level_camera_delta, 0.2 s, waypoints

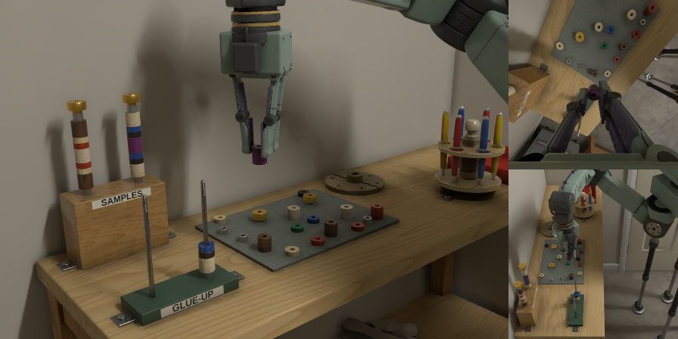R 2 202 766, 0 100 0, 95 0 -32, 18. Camera 374, -1 30 95, 100 2 0

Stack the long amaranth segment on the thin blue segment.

R468484459499513501482
